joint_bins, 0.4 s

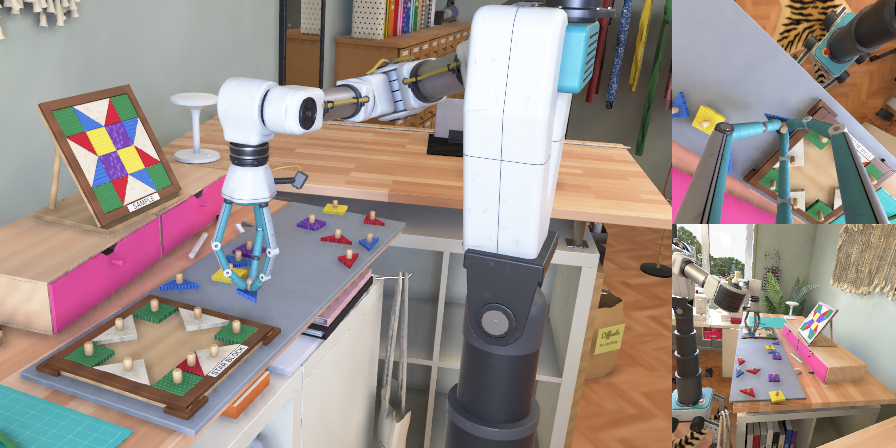R joints 66 40 -84 130 69 -95 -14, 434 -98 69, 0 0 -100, -20 98 0, 7, tips 0 -11 198, 8 5 199, -8 5 199. Torso joints 501. Base. Camera -98 801 572, 37 -86 -36, -91 -41 4

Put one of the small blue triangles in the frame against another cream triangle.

139 94 125 85 134 131 82 0 128 129 128 128 128 128 129 127 128 128 128 128 128
